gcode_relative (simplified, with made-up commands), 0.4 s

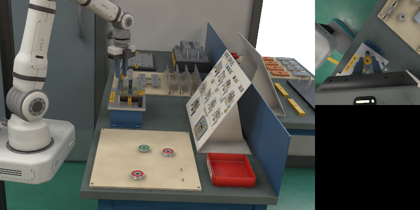R 312 355 136, 1 0 -100, 63 77 0, 25. Base. Camera 641 -1261 685, -10 92 -38, 99 13 6

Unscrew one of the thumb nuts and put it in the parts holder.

G91 G1 X0.0 Y0.0 Z0.0 A0.1 B0.4 C51.5 S0.0
